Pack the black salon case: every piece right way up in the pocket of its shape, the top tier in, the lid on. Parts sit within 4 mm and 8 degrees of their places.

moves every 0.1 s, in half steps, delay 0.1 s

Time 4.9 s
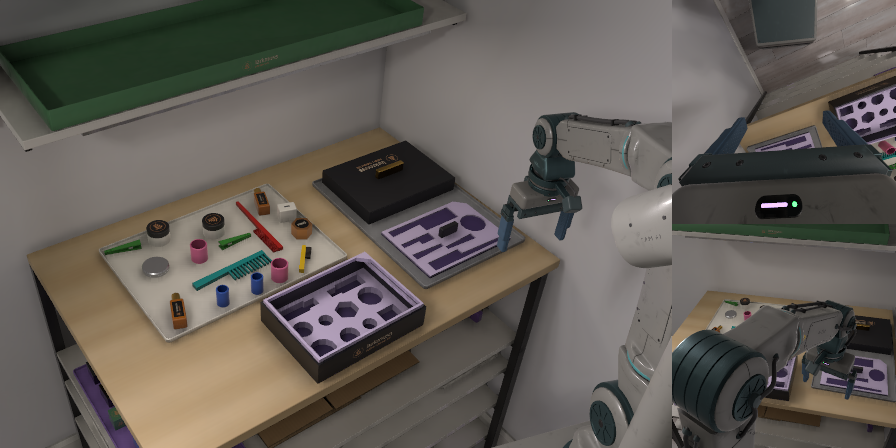C538 R602717521500600499406500467110e623626442

hold
B500500503
B501500511
B501500523
B502500536
R497500499 B503500546
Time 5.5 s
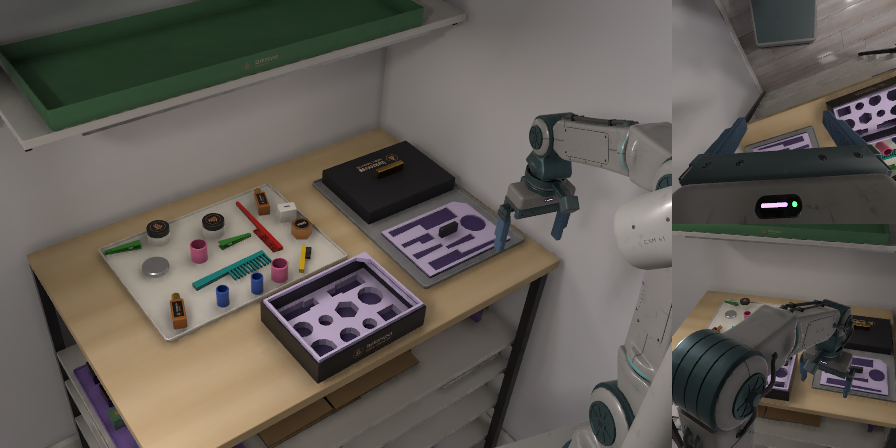C538 R599717521500600499407500464110e623626442

B503500556
B504500564
B504500572
B505500578
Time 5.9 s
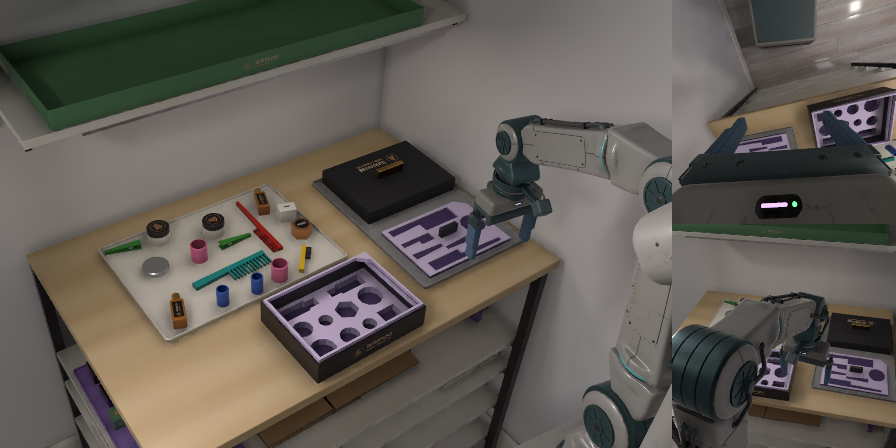C538 R584717516500600499413500451110e618626442

B505500583
R499500498 B505500586
B505500588
B505500587
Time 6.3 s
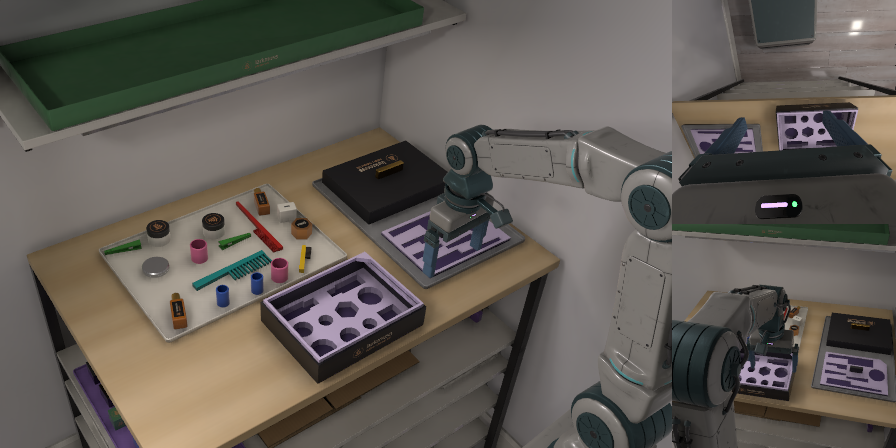C538 R562717504501600499426500433110e612626440

B505500585
B505500581
B504500577
B504500570
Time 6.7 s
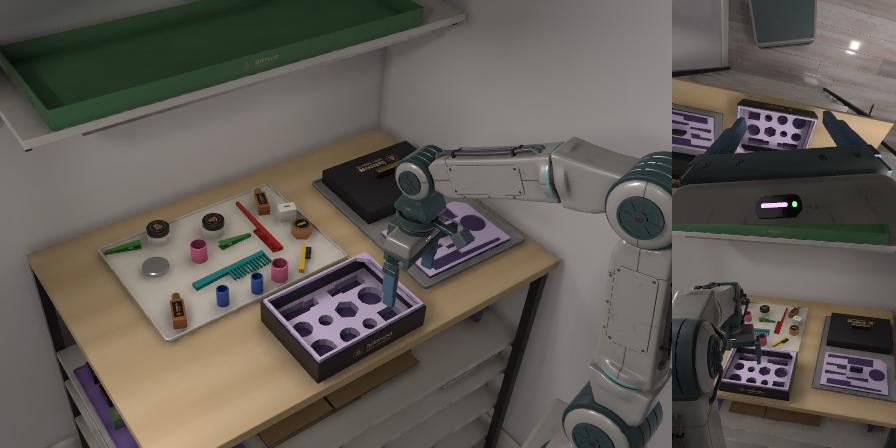C538 R542717487501600500443500418110e606626436

B504500561
B504500551
R501500502 B503500541
B501500530
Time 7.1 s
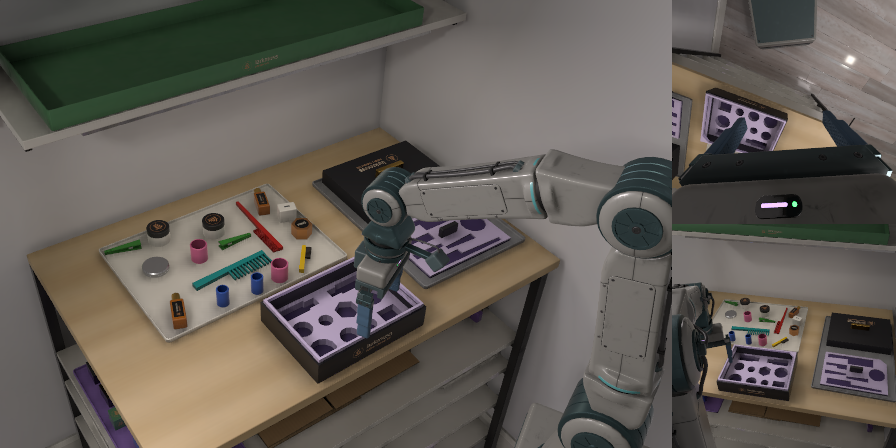C538 R530717472501600500459500409110e602626433

B501500518
R502500503 B502500505
B509500491
R499500503 B520500475
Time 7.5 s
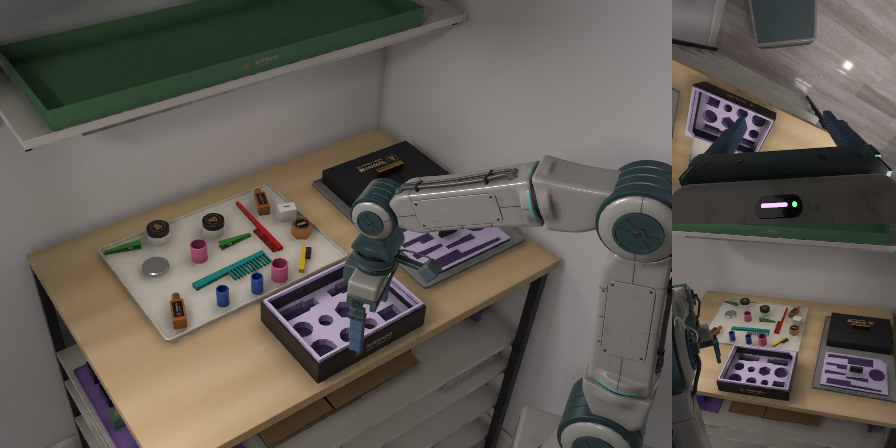C538 R527717466501600500464500407110e601626431

B533499459
B545498446
R499500503 B555497435
B563496428
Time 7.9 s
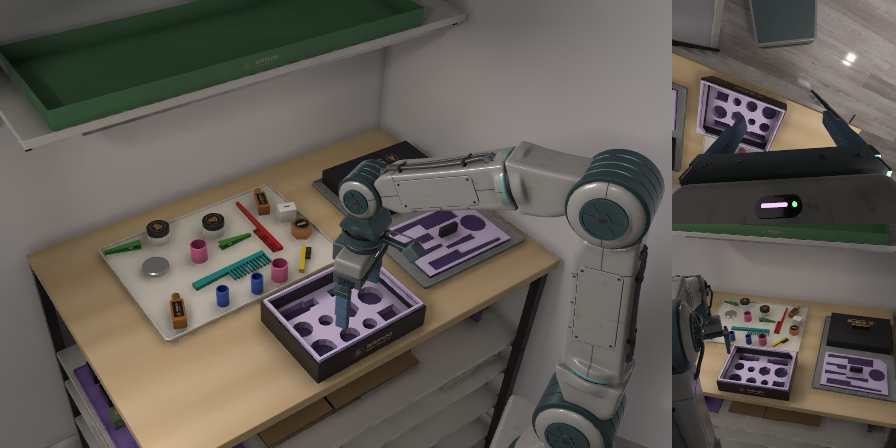C538 R521716480501600500455500410110e591626438

B567495422
B568495421
R501500502 B566495423
B562496429
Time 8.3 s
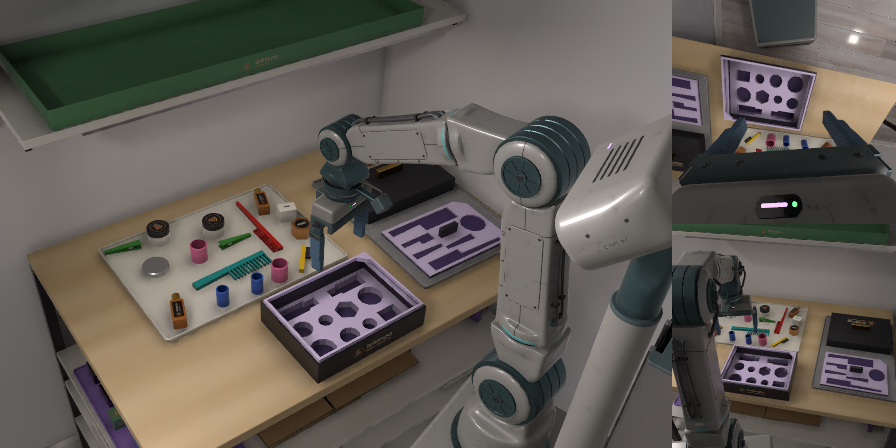C538 R513716514501600500437500422110e573626457

B555497437
R502500499 B545498448
B534498461
B521499476
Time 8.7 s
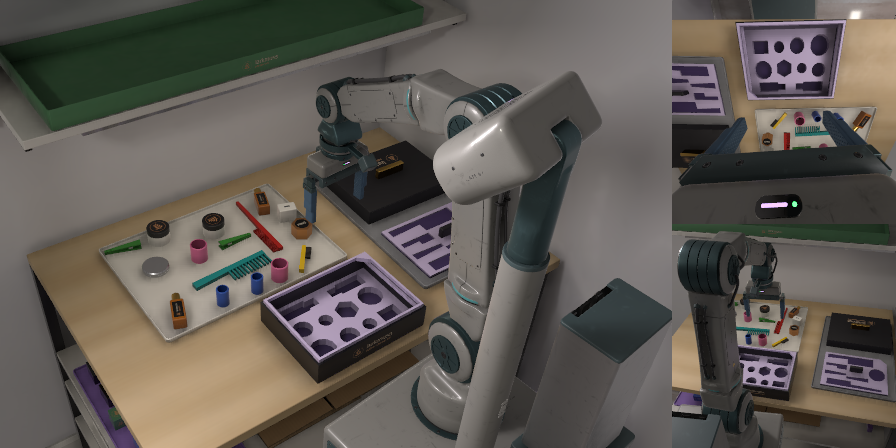C538 R512717543501600499424500435110e560626477

R501498497 B508500492
R500498496
R500498496
hold
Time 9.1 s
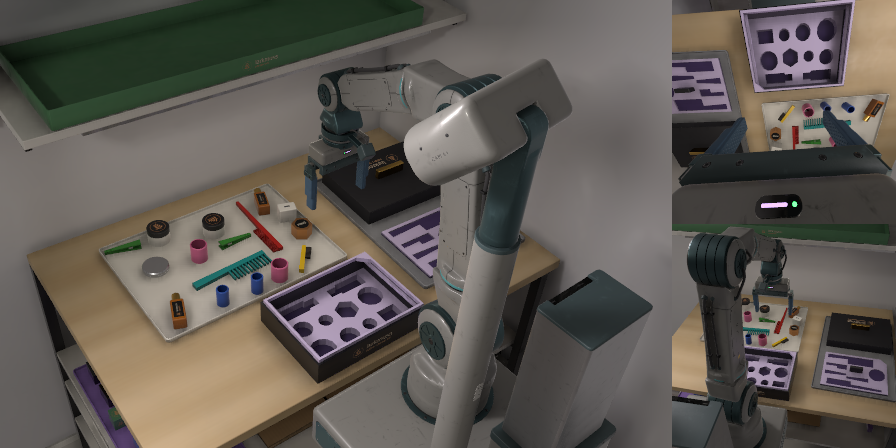C538 R512716549500600499422500438110e558626481

hold
hold
hold
hold
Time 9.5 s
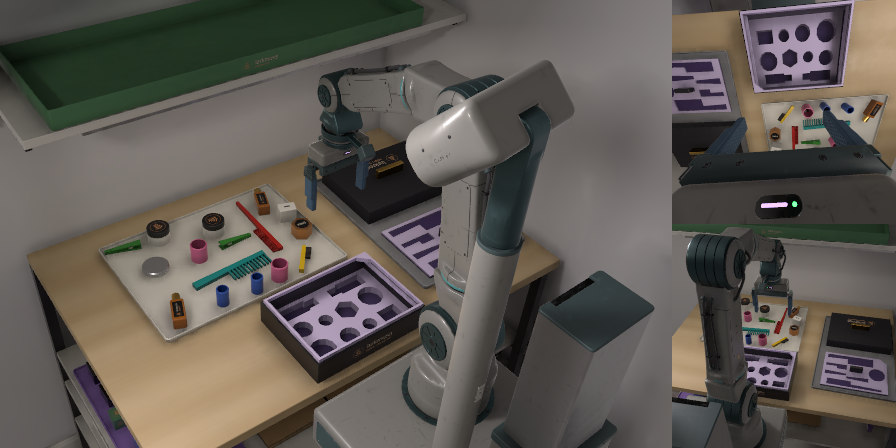C538 R512717549501600499422500438110e558626481

hold
hold
R500506500
R500518500e500518500
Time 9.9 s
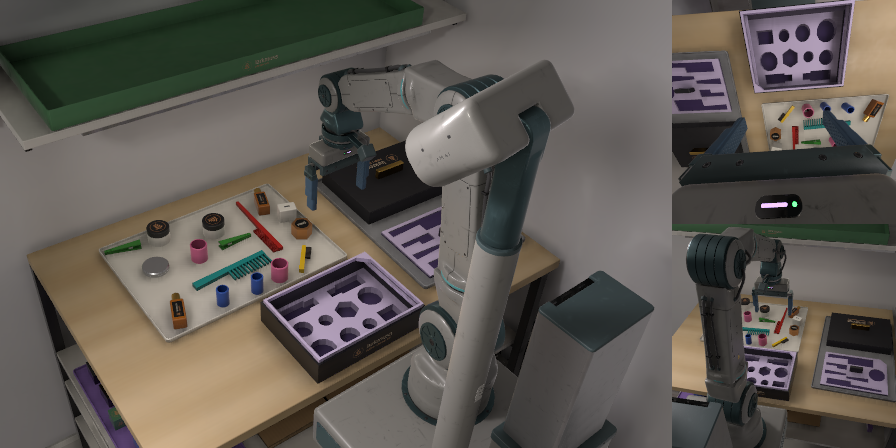C538 R512717549500600499422500438110e558626481

R500534500e500536500
R500548500e500548500
R500556500e498546504
R500554500e498544504
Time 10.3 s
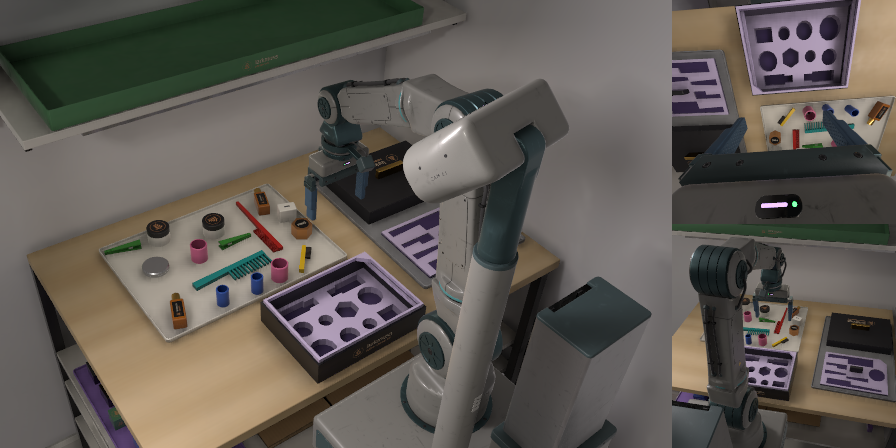C538 R512724549500600499422500438110e558631481

R500546500e500544500
R499542498e502544499
R500544500e500544500
R500542500e500544500
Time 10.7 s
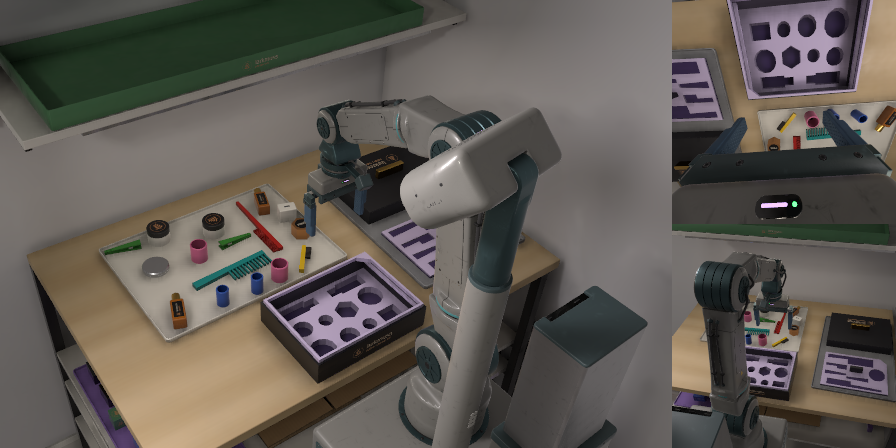C538 R512734549500600499422500438110e558640482

R500542500e500544500
R500536500e502544496
R500524500e502538496
hold
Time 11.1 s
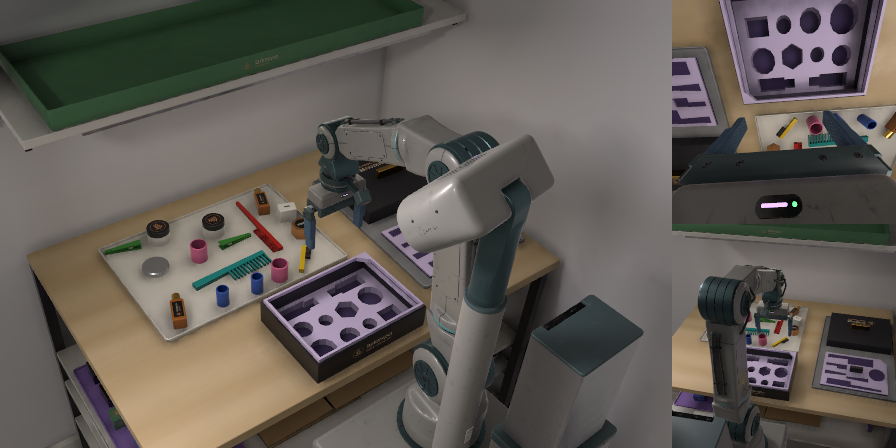C538 R512742549500600499422500438110e558649482

hold
R501500502
hold
hold
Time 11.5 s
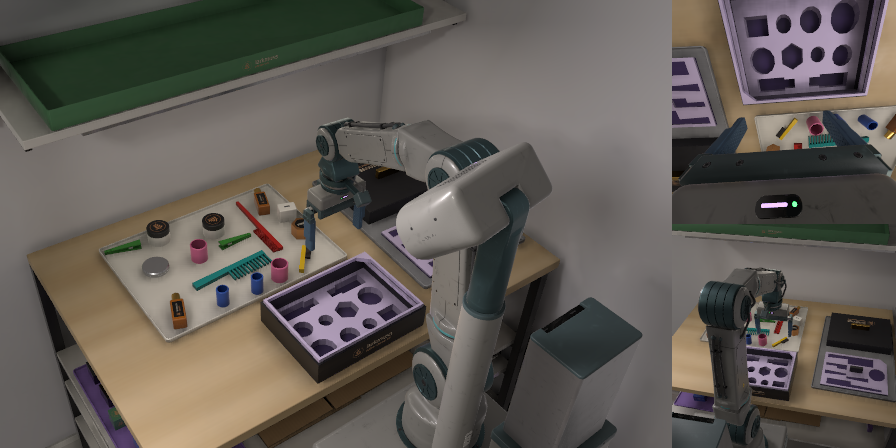C538 R512742549500600499422500438110e558652481

R491500521
R482500545500502500486
R468502576500504500500
R462508594500504500476
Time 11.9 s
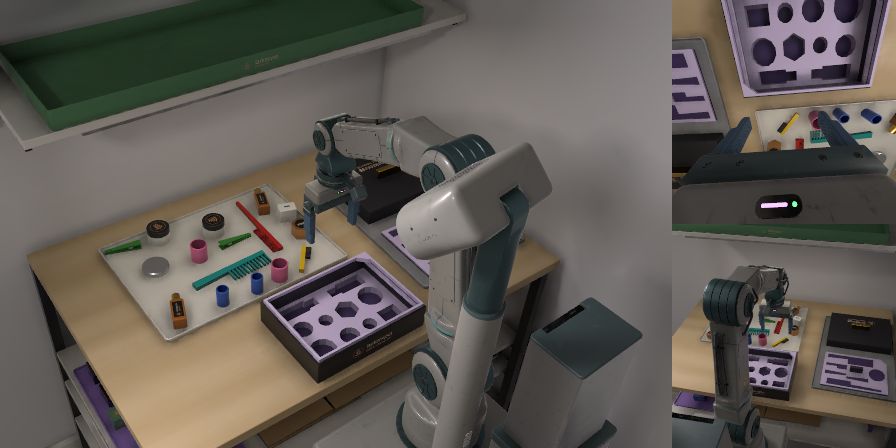C538 R510742555501600499421500438096e556652485

R458528600500504500500
R461552596500504500482
R462564591503506501500
R463566588
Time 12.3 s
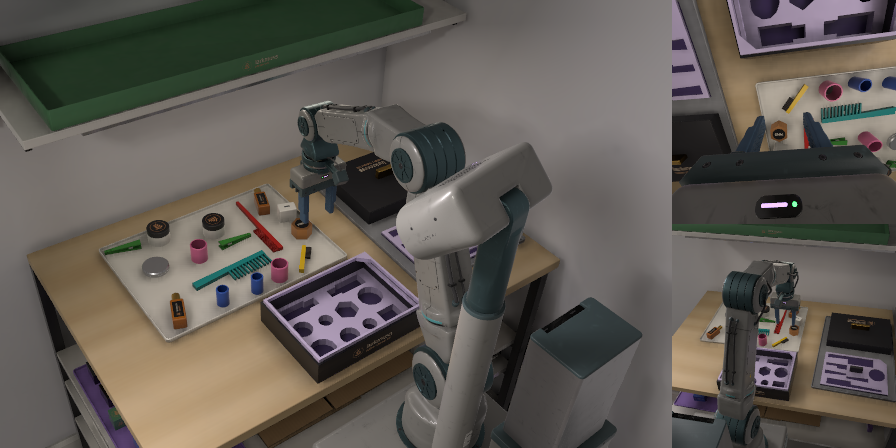C538 R502749574501600499419500441054e546658502

R466560582503504501500
R472554572
R479544551500502500500
R487532530500502500500
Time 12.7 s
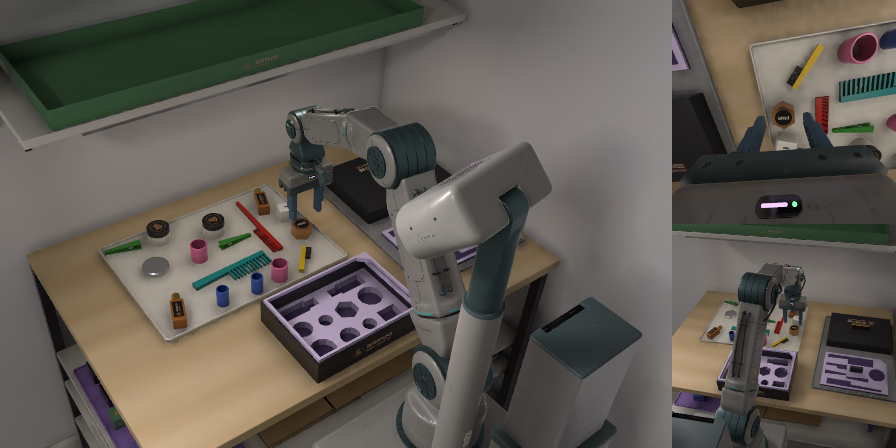C538 R495761589501600499418500443054e538668518

R494518513
R498506504
hold
hold
R500514500
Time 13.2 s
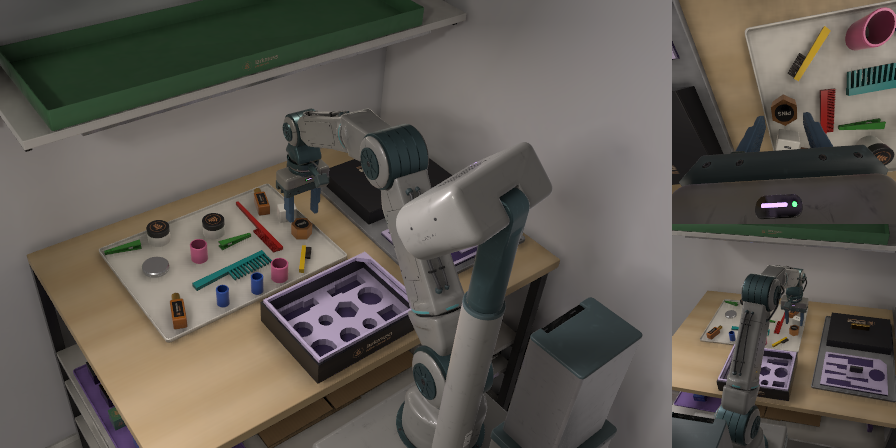C538 R494764592501600499418500443054e535672522

R500528500501500502500
R500538500
R500536500
R500528500
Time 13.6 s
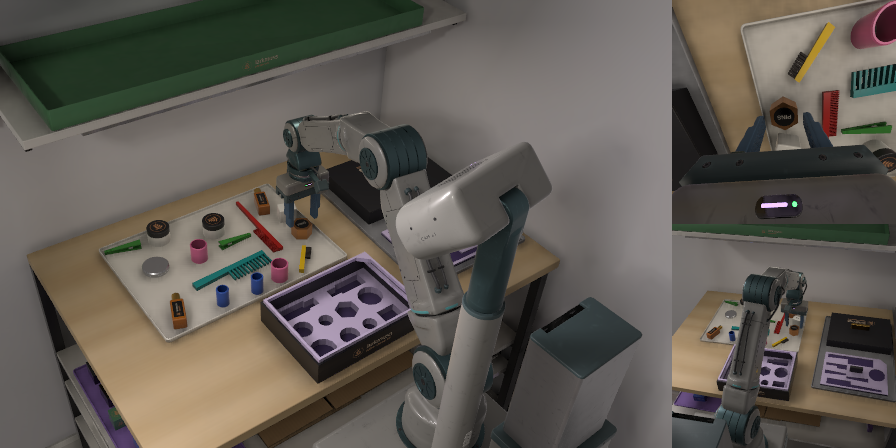C538 R494768592500600499418500443054e535673523

R500520500
hold
hold
hold
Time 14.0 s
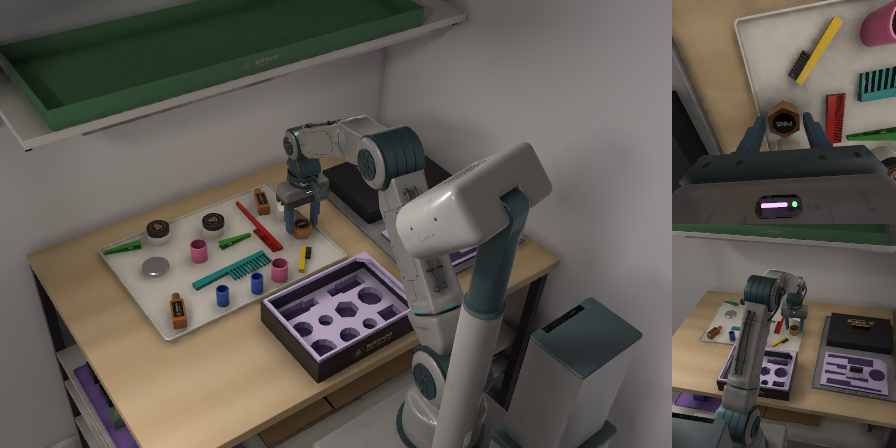C538 R494773592500600500418500443054e534674524

R500500500500500500460
R500500500500500500460
R500500500500500500460
R500500500500500500490
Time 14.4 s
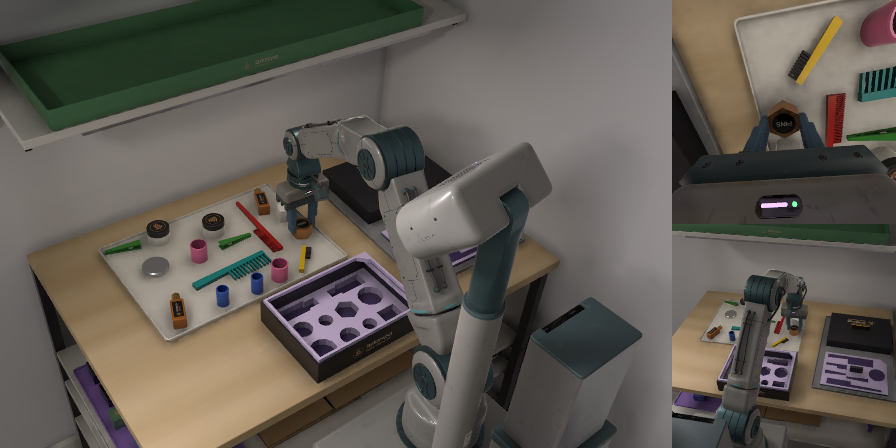C538 R494773592500600500418500443041e534674524

R501490497500500500490
R502470492500500500490
R512454472
R524450442500498500500
R534456418
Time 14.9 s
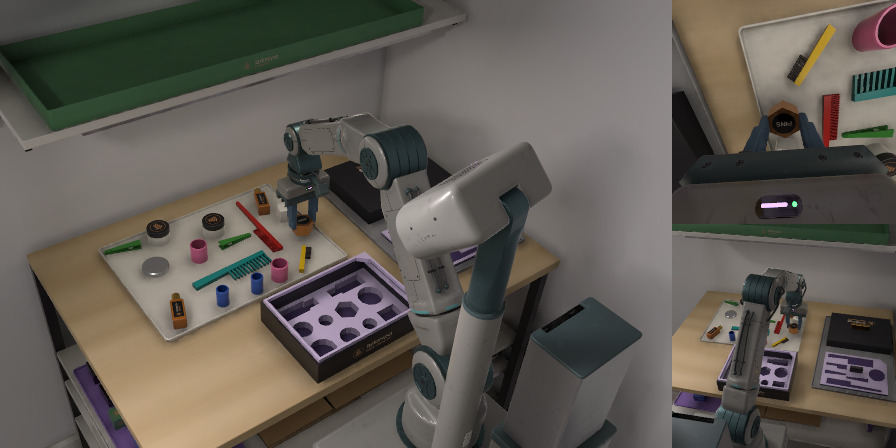C538 R494768590500600500418500443041e536671521

R538462406
R537466405499496498500
R539468404
R539468404
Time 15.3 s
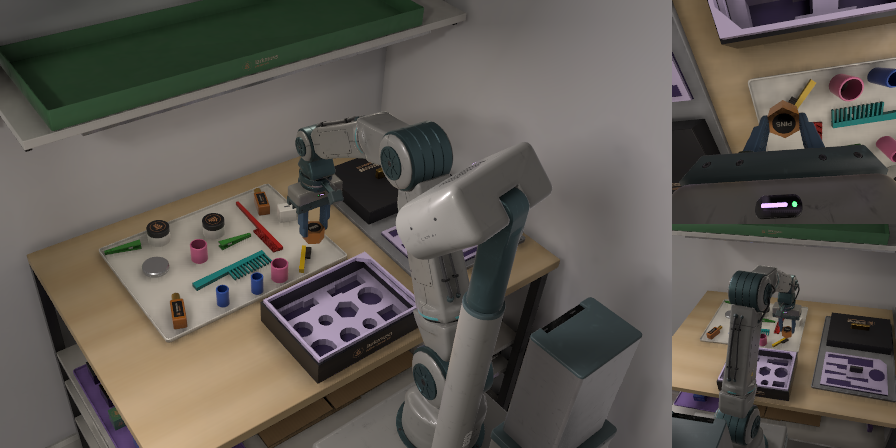C538 R502760573500600500418500442041e544660506

R542472404498498501500
R541476403498496501500
R541482403
R537498405
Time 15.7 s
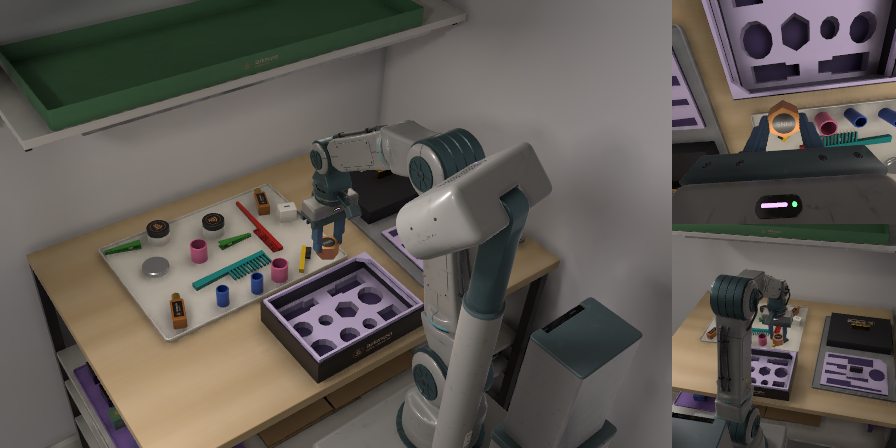C538 R510754554500600500420500440041e553653489

R536524410499498498500
R531546422
R526556437497496499500
R520552454498498501500
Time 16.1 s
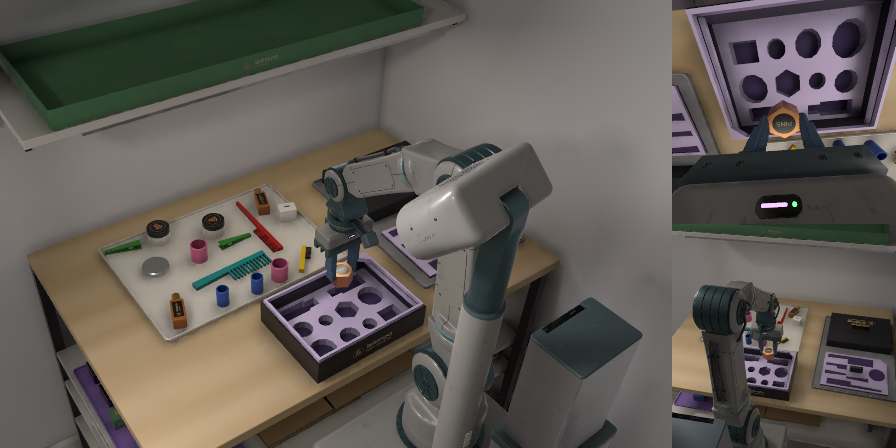C538 R517758536500600500421500439041e561651476

R513542470
R508526482
hold
hold
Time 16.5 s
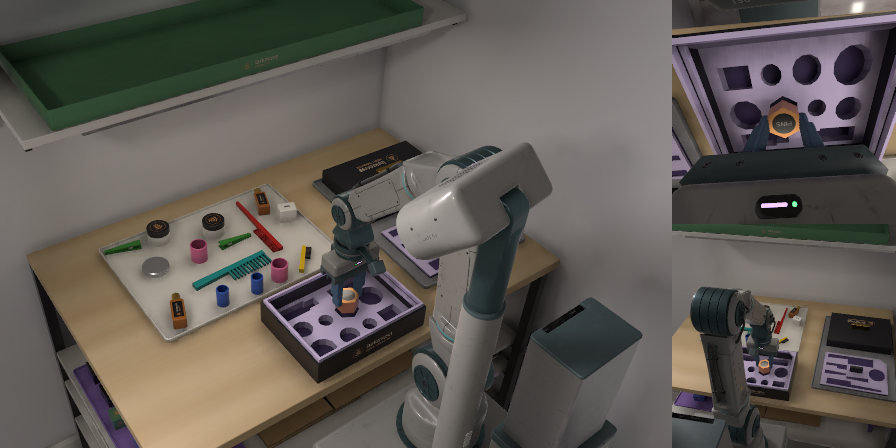C538 R520766528500600499421500439041e561651475

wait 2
R500500500
R500502500
R498506501502498499500
R498508501
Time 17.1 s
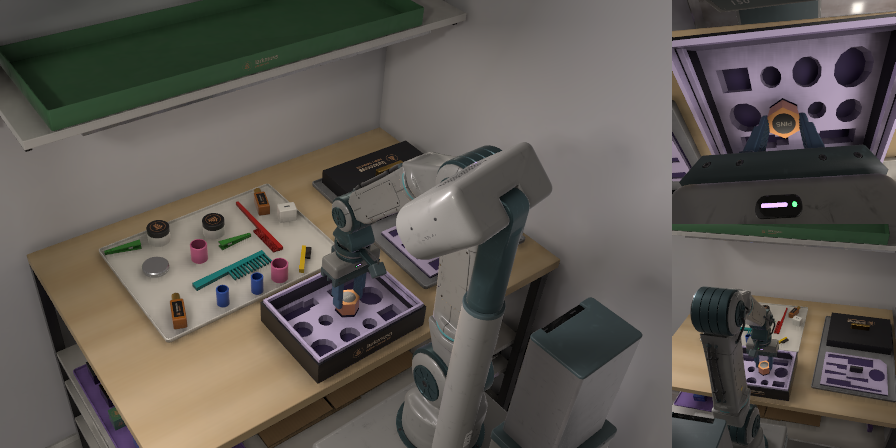C538 R521767528500600499421500439041e561651475

R500510500
R502512499
R502514499
R500512500
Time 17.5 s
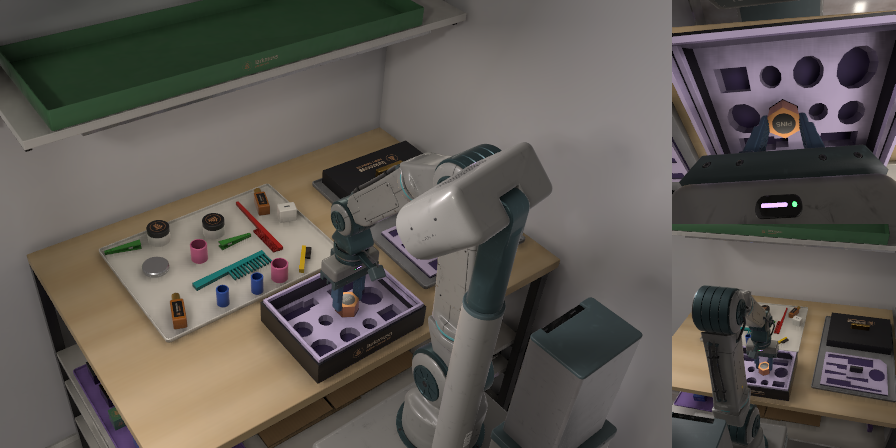C538 R520769528500600500422500438041e560651476

R500512500
R500512500
R500512500
hold
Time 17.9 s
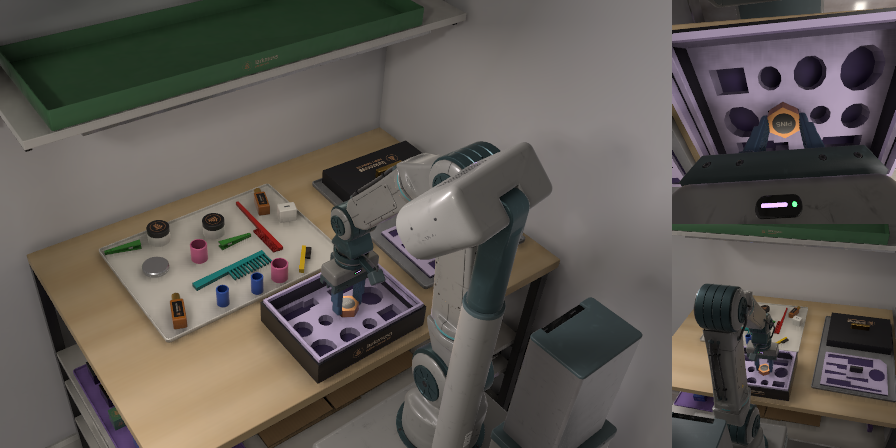C538 R521771528500600500422500438041e559651478

hold
hold
R500500500501502502510
hold
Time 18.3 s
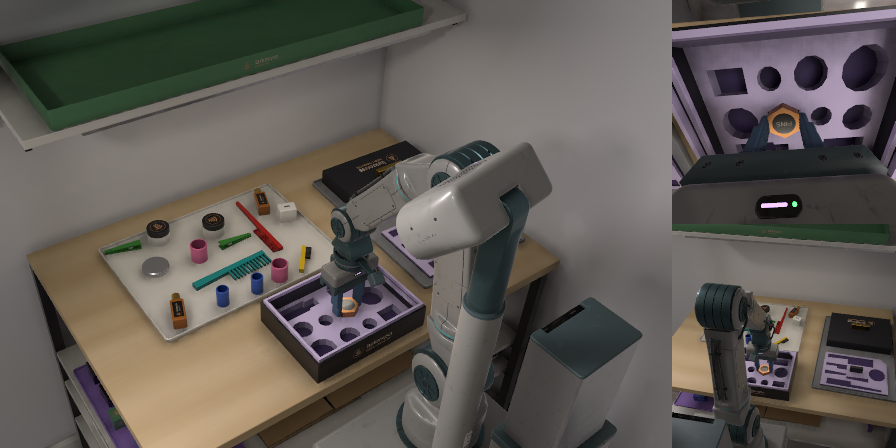C538 R521772528500600500422500438041e559651479

R500500500500500500500
hold
R498490501
R498470501
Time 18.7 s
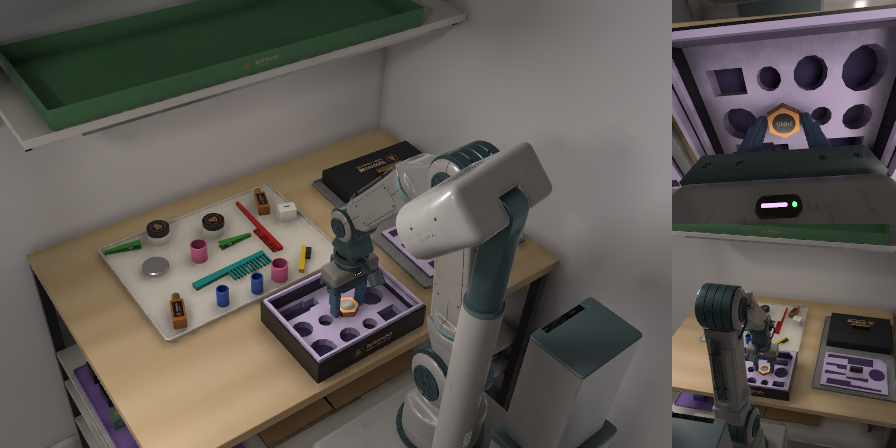C538 R520772528500600500421500438051e559651479

R481452507497502499500
R452446516495502496500
R423452526492502493496
R410460529489504493500
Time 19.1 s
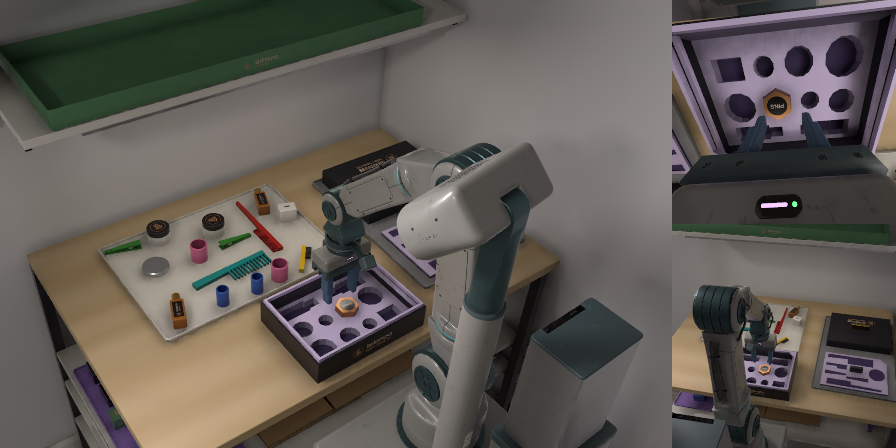C538 R514763530502600498421500439051e560651477

R406470529489504493496
R401482529489504493500
R400494530490504494496
R400500530490504494500
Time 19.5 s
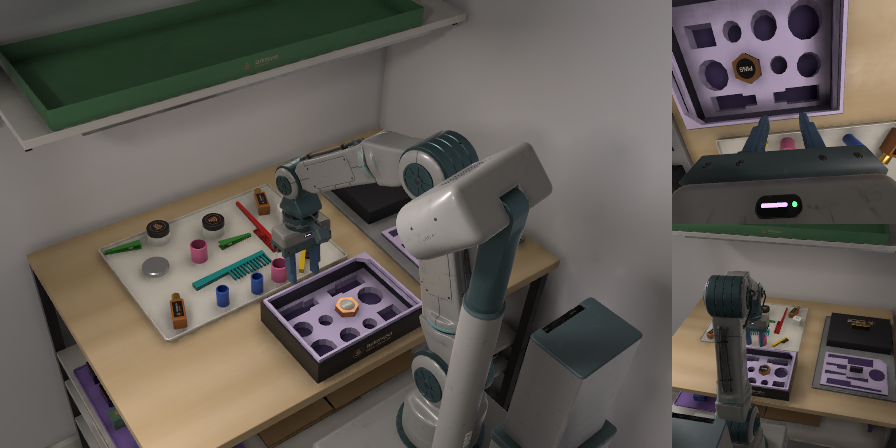C538 R495758536507599490419500441039e549654488

R407506531492504493500
R415516526492502493500
R435524519494502497500
R459526512495502499500
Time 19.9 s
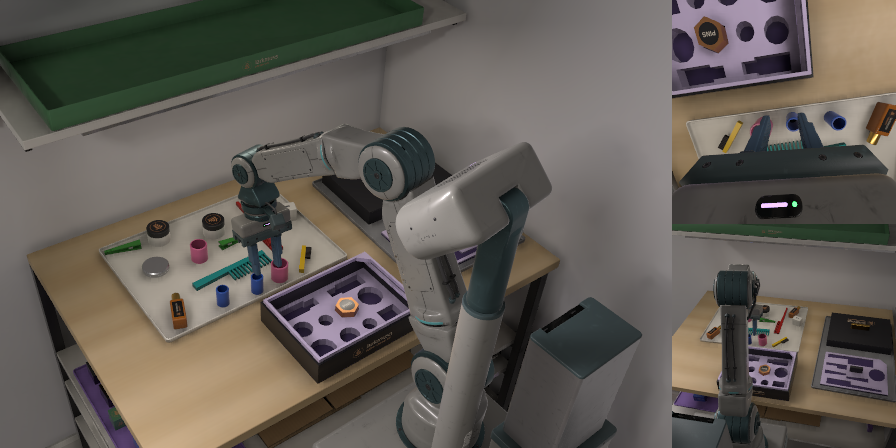C538 R477760542512598484418500443039e534661502

R481520507
hold
hold
hold
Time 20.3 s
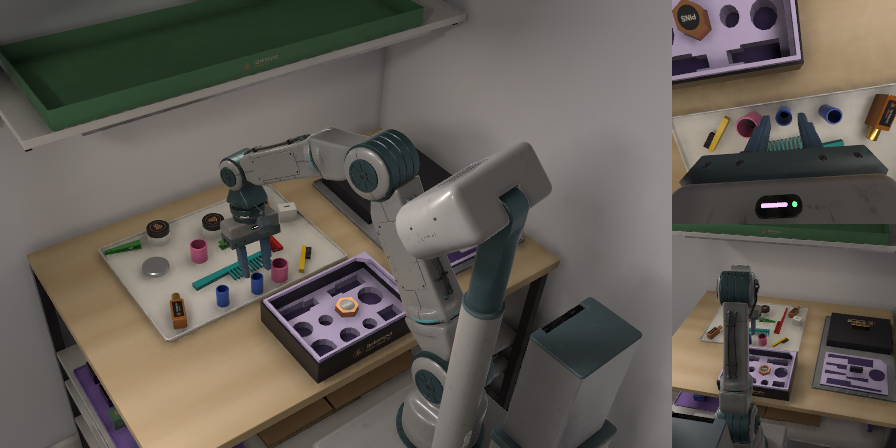C538 R473763543512598482417500444039e529666506

hold
R501512502
R501526502
R501536502
R500534500
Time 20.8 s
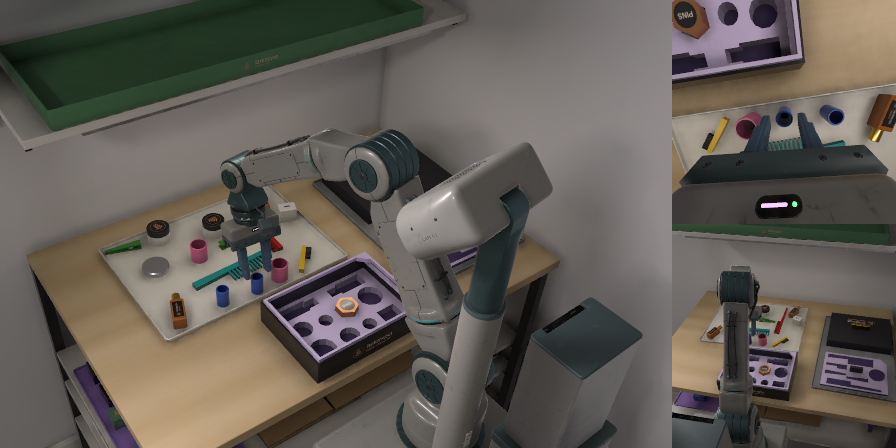C538 R473765543512598482417500444039e529666507

R501528497
R500518500
R500508500
hold
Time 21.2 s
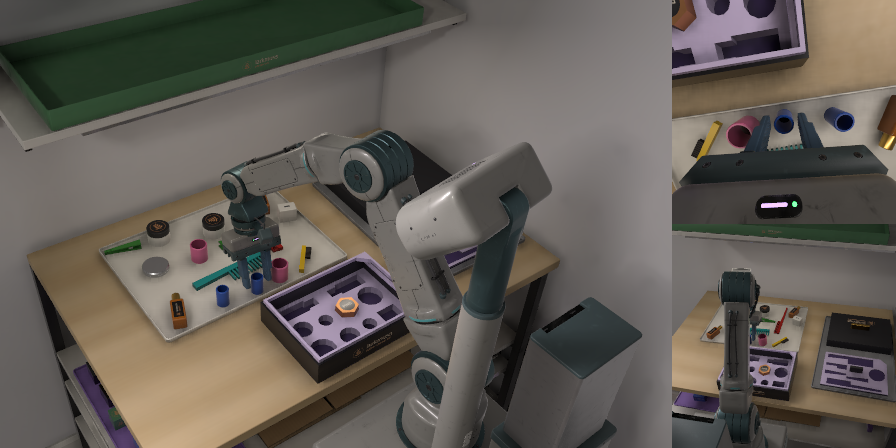C538 R473771543512598482417500444039e527668508

hold
R500498500500500500461
hold
hold
